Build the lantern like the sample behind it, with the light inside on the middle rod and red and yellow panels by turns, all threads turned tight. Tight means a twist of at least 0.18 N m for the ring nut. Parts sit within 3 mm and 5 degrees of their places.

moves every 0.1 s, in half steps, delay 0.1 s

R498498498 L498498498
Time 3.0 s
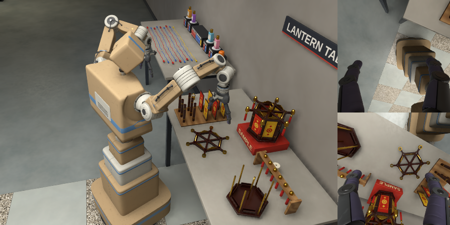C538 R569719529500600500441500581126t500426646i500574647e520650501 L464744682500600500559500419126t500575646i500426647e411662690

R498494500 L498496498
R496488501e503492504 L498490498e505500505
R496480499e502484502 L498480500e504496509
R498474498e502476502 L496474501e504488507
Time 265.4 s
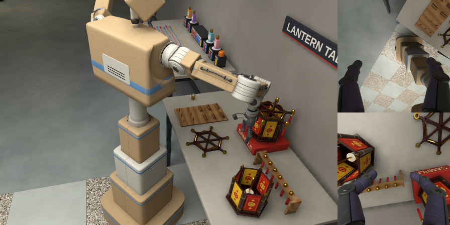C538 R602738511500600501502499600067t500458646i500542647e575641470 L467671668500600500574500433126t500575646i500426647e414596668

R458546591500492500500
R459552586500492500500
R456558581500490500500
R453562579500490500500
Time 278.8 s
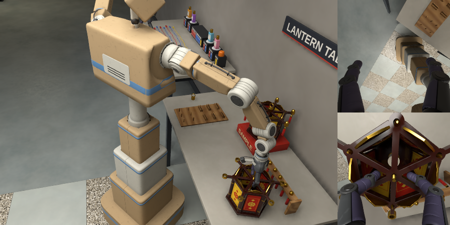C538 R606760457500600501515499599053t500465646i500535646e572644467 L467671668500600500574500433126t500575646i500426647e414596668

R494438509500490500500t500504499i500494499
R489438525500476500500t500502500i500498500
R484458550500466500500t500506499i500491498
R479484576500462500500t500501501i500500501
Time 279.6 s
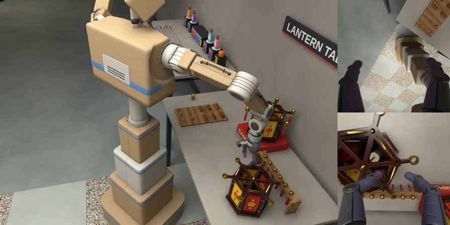C538 R601749479500600500475500597045t500469646i500530647e569635463 L467671668500600500574500433126t500575646i500426647e414596668

R474506593500460500500
R474506591500460500500
R477514585500460500500
R479522578500460500500
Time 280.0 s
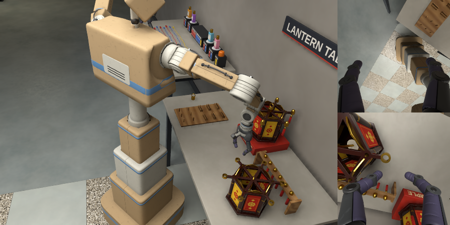C538 R596751498500600500448500586045t500469646i500530647e573640467 L467671668500600500574500433126t500575646i500426647e414596668

R481534565500460500500
R484544552500462500500
R485556538500462500500
R489562527500462500500
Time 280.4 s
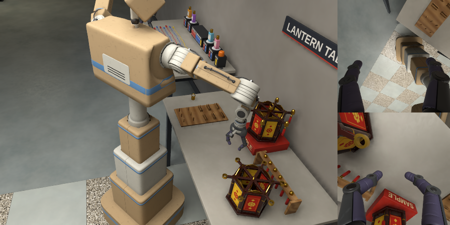C538 R593759511500600500426500567045t500469646i500530647e577649475 L467671668500600500574500433126t500575646i500426647e414596668

R493558516500468500500
R495548507500476498500
R496528503502486498500e504516520
hold
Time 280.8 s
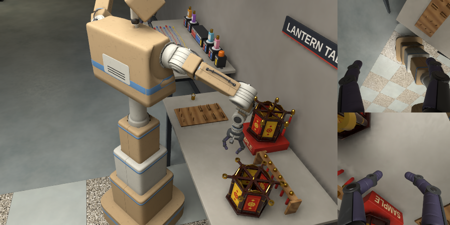C538 R592771515500600499414500550045t500469646i500530647e578658482 L467671668500600500574500433126t500575646i500426647e414596668

hold
hold
R498496498
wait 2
R498496498
hold
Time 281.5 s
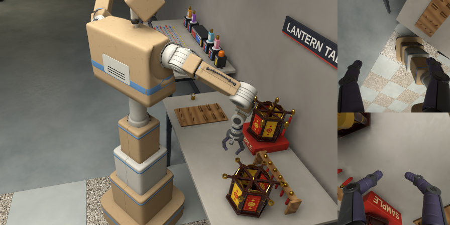C538 R592772514500600500413500550045t500469646i500530647e578658483 L467671668500600500574500433126t500575646i500426647e414596668

hold
hold
B502502504
B506506513
B512511525
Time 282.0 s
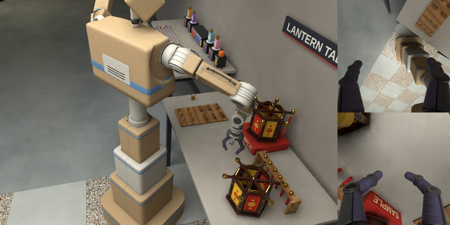C538 R592772516500600500413500549045t500469646i500530647e579658484 L466671668500600500575500433126t500575646i500426647e414596668

B517516537
B522521548
B526526557
B530530565
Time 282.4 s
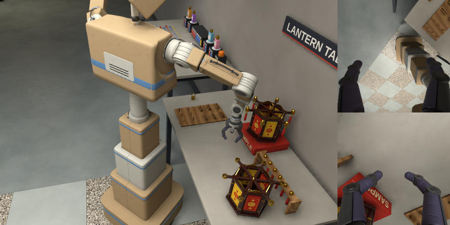C538 R596772542500600500408500539045t500469646i500530647e585658505 L453671679500600500582500442126t500575646i500426647e402596672

B533534572
B534536576
B536538581
B536538582
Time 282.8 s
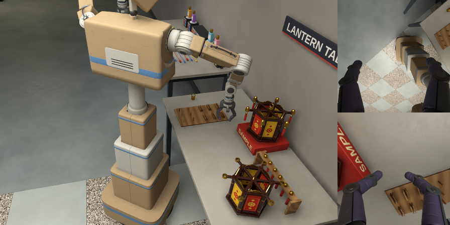C538 R593772590500600500402500518045t500469646i500530647e590658550 L425671694500600500592500461126t500575646i500426647e378596677

B536538582
B535537580
B534535576
B533533572
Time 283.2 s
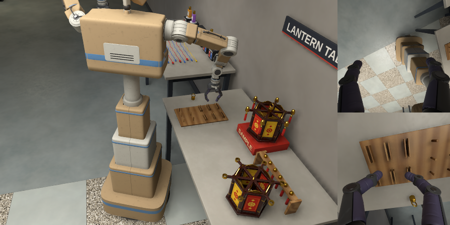C538 R579772642500600500400500495045t500469646i500530647e586658601 L391671704500600500599500483126t500575646i500426647e349596676

B529530564
B525525554
B520521545
B516516535
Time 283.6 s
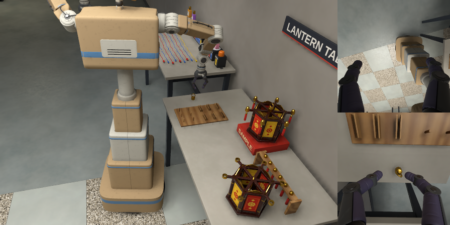C538 R560771678500600500403500477045t500469646i500530647e573658642 L364671706500600500600500501126t500575646i500426647e327596670

B511510524
B505505512
hold
hold
